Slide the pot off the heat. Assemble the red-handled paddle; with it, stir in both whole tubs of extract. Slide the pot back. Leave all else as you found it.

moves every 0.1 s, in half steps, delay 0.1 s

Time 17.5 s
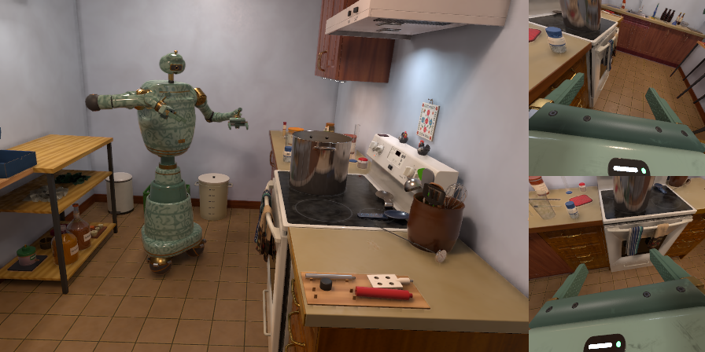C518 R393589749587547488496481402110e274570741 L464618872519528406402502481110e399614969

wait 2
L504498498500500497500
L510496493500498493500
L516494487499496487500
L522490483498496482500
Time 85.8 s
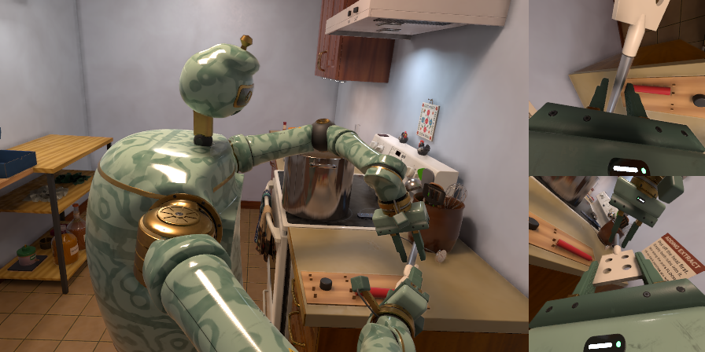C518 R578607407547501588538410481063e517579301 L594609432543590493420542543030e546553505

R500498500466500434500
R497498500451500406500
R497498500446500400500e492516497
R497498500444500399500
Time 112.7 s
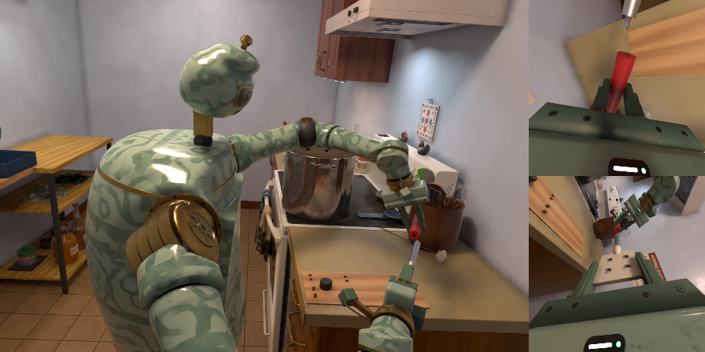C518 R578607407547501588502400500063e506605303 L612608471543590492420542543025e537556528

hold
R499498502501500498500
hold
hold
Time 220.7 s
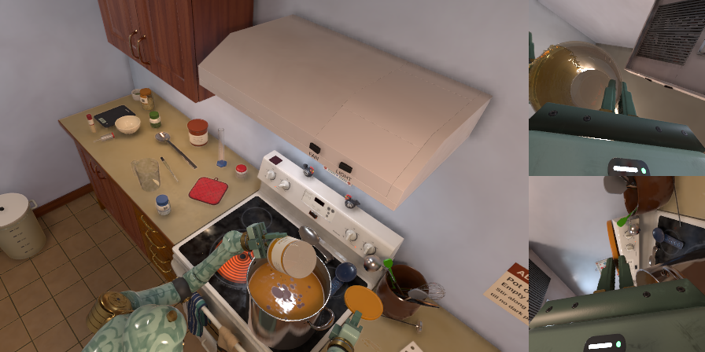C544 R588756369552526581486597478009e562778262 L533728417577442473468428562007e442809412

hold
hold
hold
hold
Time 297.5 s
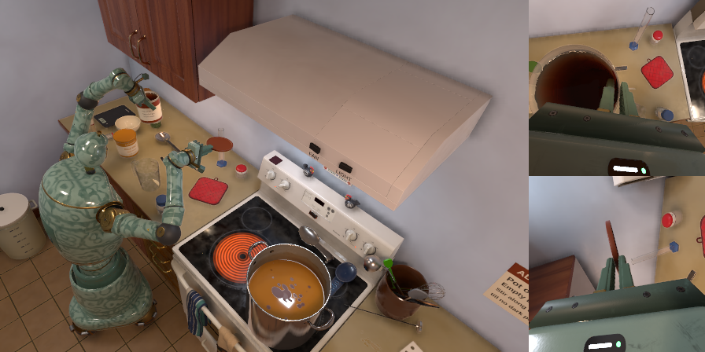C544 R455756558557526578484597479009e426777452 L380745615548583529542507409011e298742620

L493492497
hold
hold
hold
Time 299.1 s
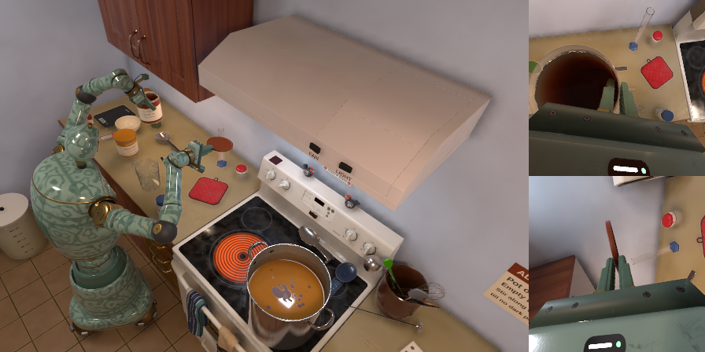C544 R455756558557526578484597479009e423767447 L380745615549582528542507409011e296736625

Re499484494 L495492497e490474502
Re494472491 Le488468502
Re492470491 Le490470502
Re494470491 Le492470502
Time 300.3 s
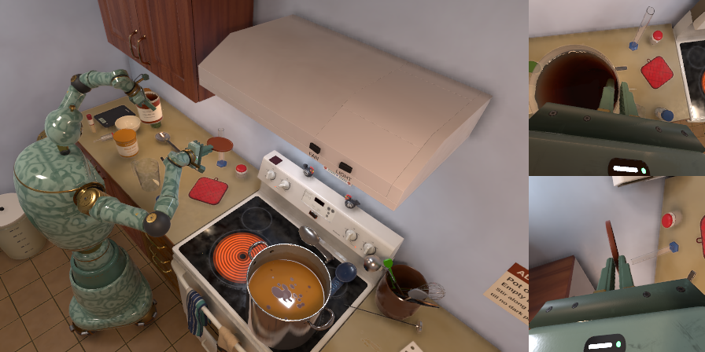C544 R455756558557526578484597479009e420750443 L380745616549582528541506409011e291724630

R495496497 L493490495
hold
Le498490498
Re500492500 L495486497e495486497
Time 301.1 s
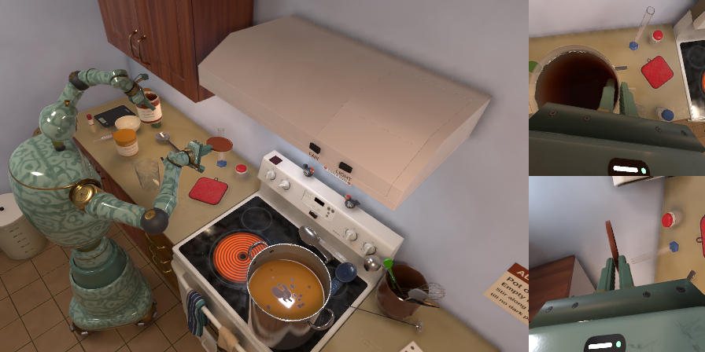C544 R455756558557526578484597479009e420748443 L380745615549583528542507409011e291722630

B500499500
B498495501
B496489501
B494483502
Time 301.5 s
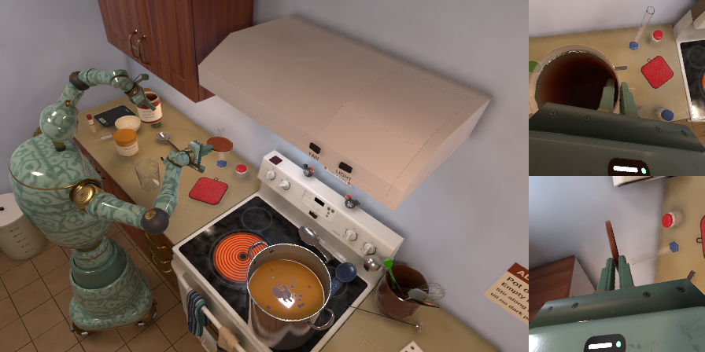C544 R455756558557526578484596479009e421748441 L380745615549583528542506409011e292722628

B492477502
B490472503
B488468503
B486464504
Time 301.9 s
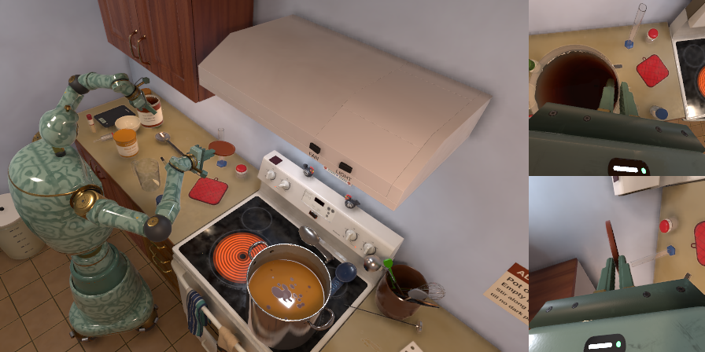C544 R459756548556526578484597479009e426748430 L384745604549583529542507410011e295722616

B486461504
B485459504
B485458504
B485456505
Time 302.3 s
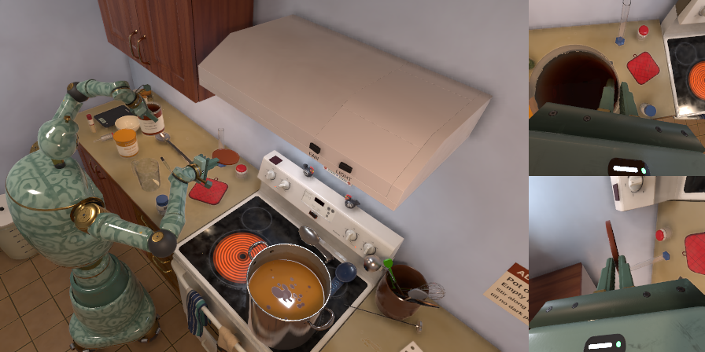C544 R466756532555526579484597479009e434748414 L390745588548583529543507410011e301722598

B485457505
B485459504
B485461504
B487464504
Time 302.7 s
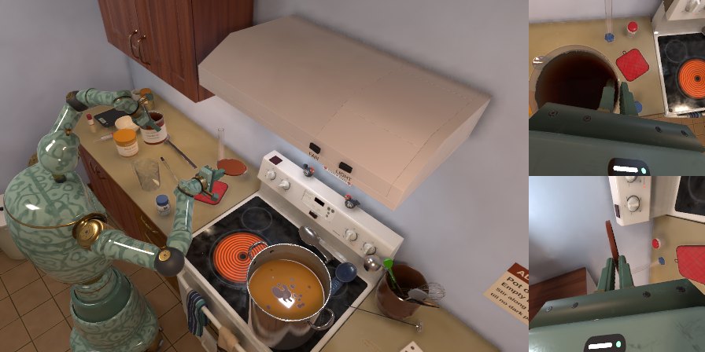C544 R473756516554526580485597479009e443748397 L396745570548583530545507411011e307722580

B488467503
B489471503
B491477503
B494482502
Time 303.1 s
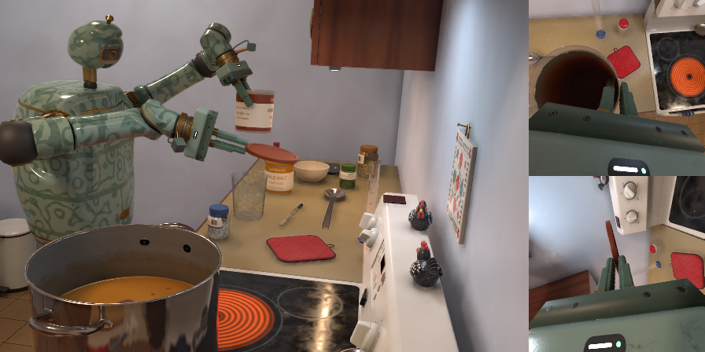C515 R490568556597526501474597501009e376560515 L490557651552583478452507412011e448534731

B496488501
B498494500
B499497500
B500496500
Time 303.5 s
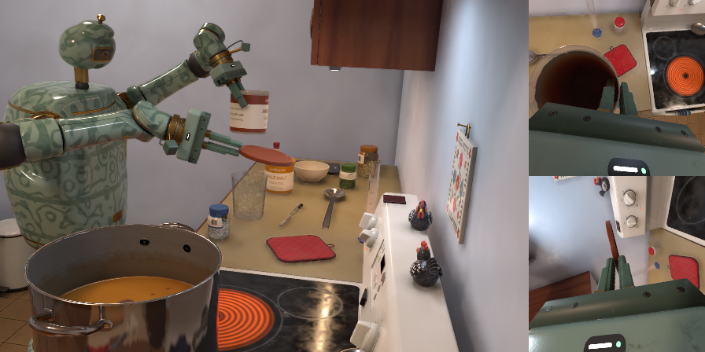C515 R488568553597526501474597500009e374560512 L488557647552583478453507412011e446534727

B500493500
B499488500
B498484500
B498480500
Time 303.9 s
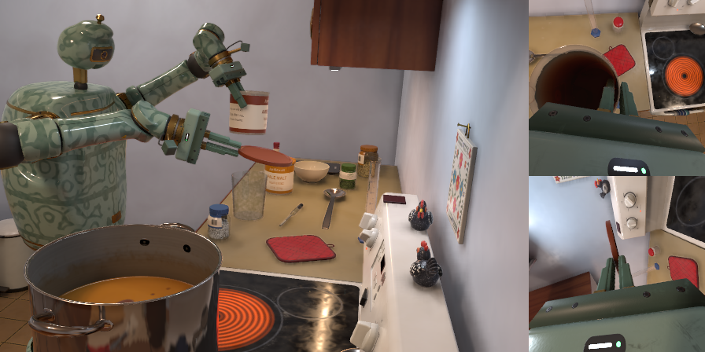C515 R487568549597526501474597500009e373560507 L487557644552583478453507412011e445534723

B498476500
R496498498 B498473500
B497469500
B497466501
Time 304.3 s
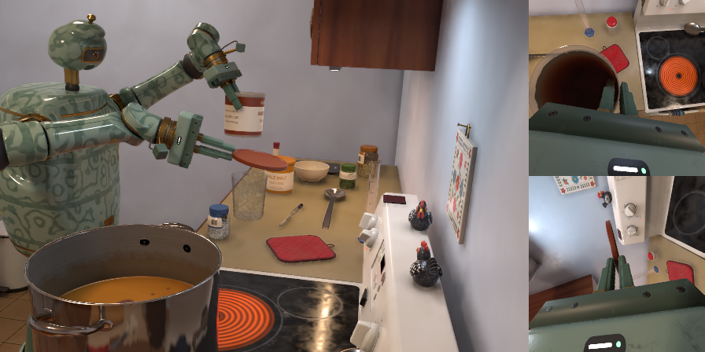C515 R483568539597526501474597500009e369560495 L484557633552583478453507412011e442534711

B497463501
B497460500
B496458500
B496456500
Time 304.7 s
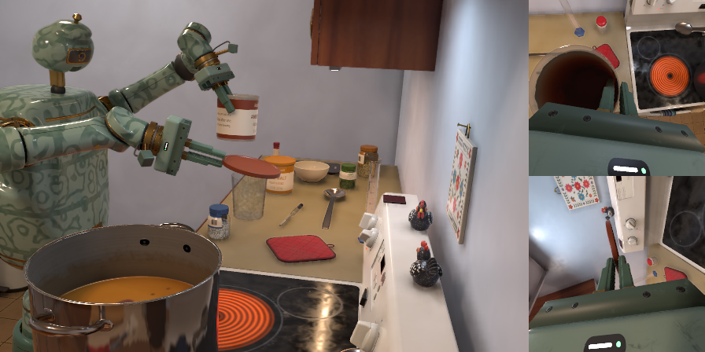C515 R479568522597526501474597500009e365560479 L479557617552583478453507412011e437534694

B496453500
B496451500
B496450500
B496449500
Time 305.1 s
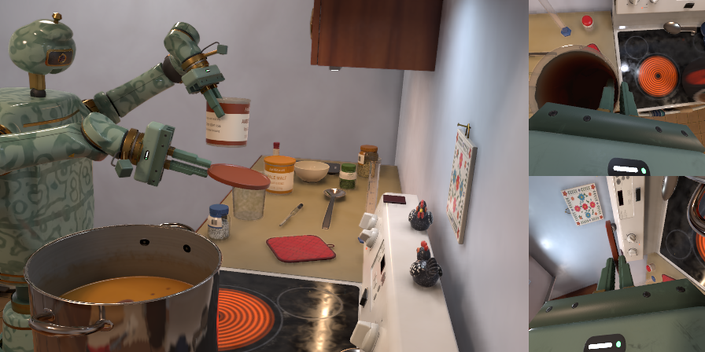C515 R473568502597526501474597500009e359560458 L473557596552583478453507412011e431534673

B495448500
B495447501
B496447501
B496447500
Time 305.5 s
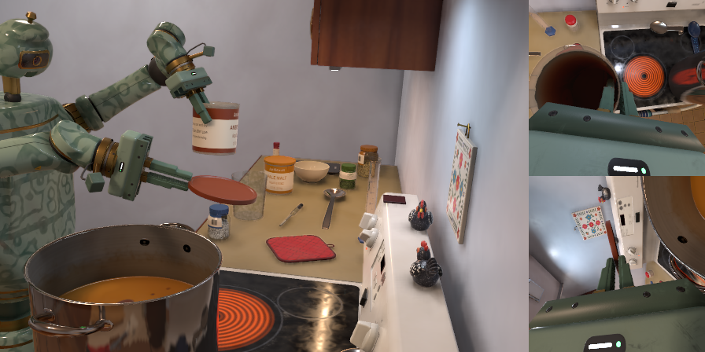C515 R466567479597526501474597500009e352560435 L467557574552583478453507412011e424534650

B495448500
L496490505505500498500 B495447500
B495448500
B496450500
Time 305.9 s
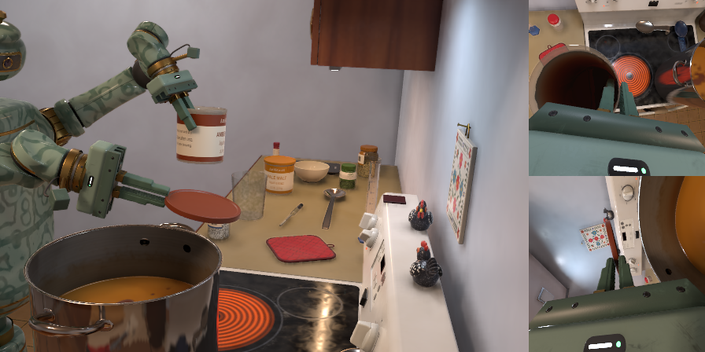C515 R460568457597526501474597500009e346560412 L460557551552583479453507412011e417534628

B496451500
B496453501
B496456500
B496458500
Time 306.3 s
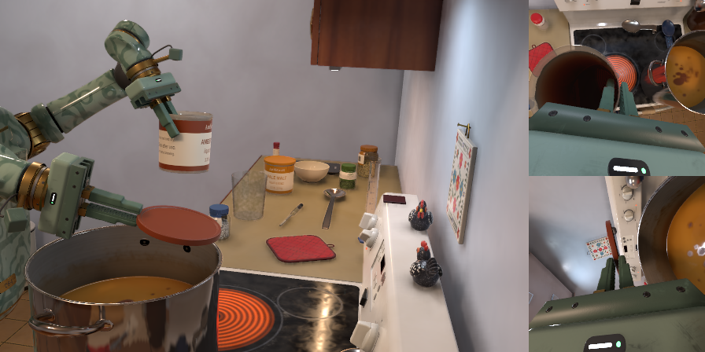C515 R454568435597526502474597500009e340560392 L454557530552583479453507412011e411534607

B497460500
B497462500
B497466500
B497469500
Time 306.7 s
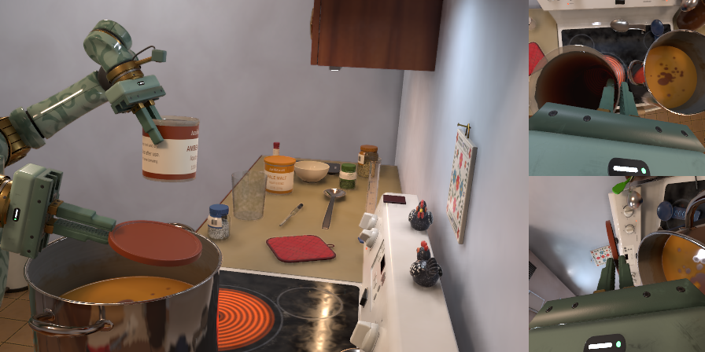C515 R449568419597526502474597500009e335560376 L449557513552583479453507412011e407534591

B498472500
B498476501
B498479501
B498483500
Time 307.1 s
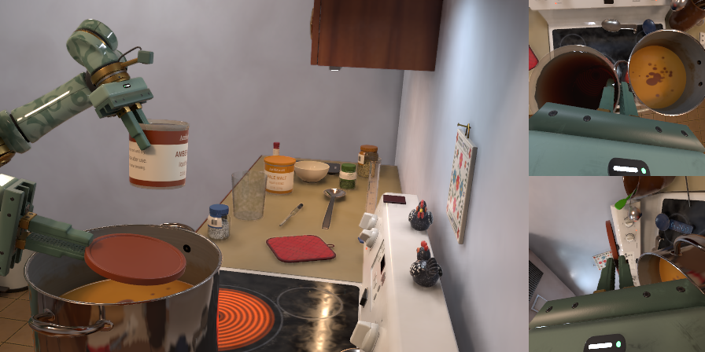C515 R446568407597526502474597500009e333560365 L446557502552583479453507412011e404534581

B499487500
B500491500
B500495500
hold
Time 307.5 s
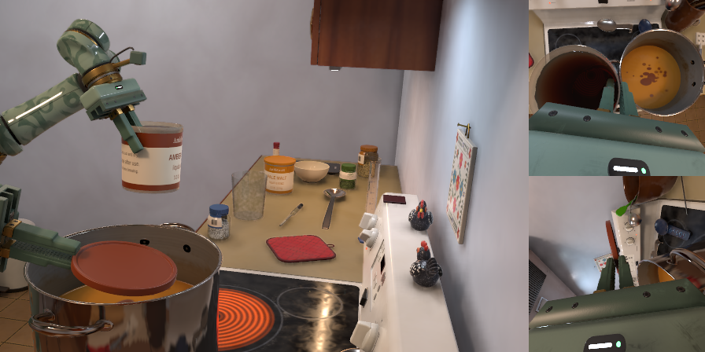C515 R445568402597526502474597500009e331560361 L445557496552583479453507412011e403534576

hold
hold
hold
hold
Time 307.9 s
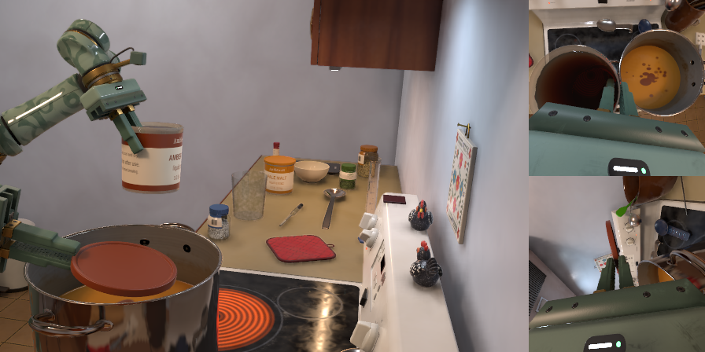C515 R445568403597526502474597500009e331560361 L445557497552583479453507412011e402534576

L493490491
L492492479
L490494458503500497500
L488496442503500499500
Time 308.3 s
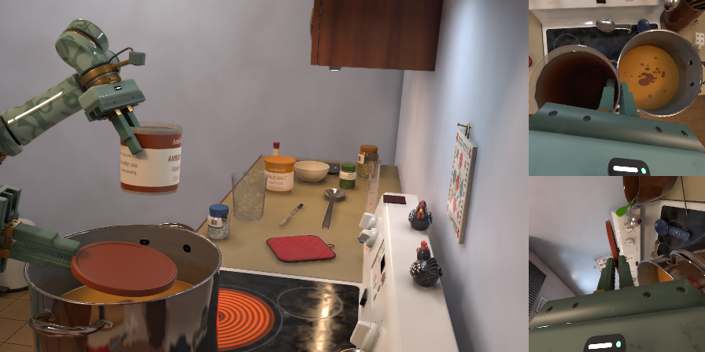C515 R445568403597526502474597500009e332560361 L444557493552583479453507412011e404534572

L487496434503500499500
L488494432503502499500
L487494434
L486496433502500496500
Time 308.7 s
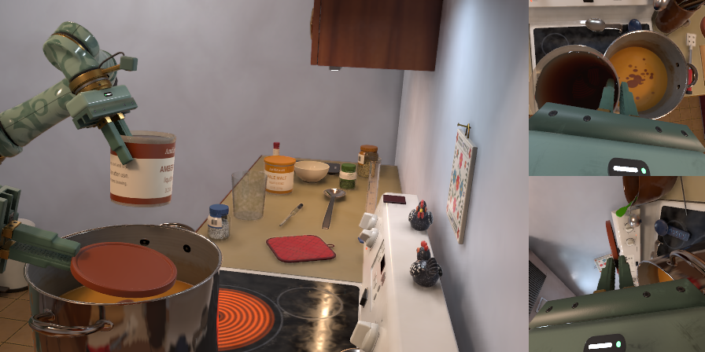C515 R445568402597526502474597500009e332560361 L443558478550583477452504412011e405533558

L486496433501500498500
L487496434
L487496434503502497500
L488494432502500496500
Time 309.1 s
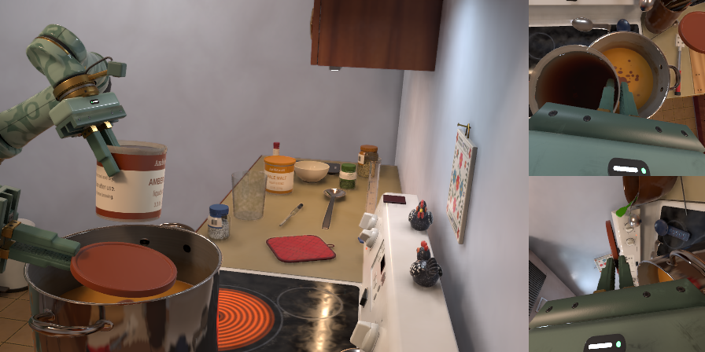C515 R445568402597526502474597500009e332560361 L441560462550583475452503412011e405533544

L489494434501500498500
L488494438500500500500
L488494442498500499500
L488492447498500499500
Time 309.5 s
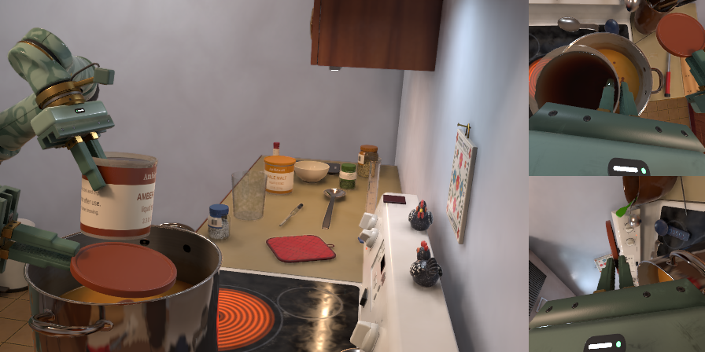C515 R445568402597526502474597500009e332560361 L439561446548583473452499412011e402535530

L489492454497500501500
L490490458495500502500
L492488464492500503500
L491488470491500505500
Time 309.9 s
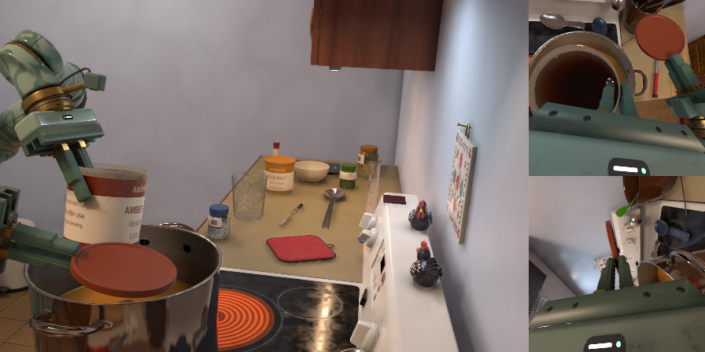C515 R445568402597526502474597500009e331560361 L438561434545583466452490413011e399537521

L492486479489500506500
L490484487486500507500
L493482495483500508500
L494482499483500508500
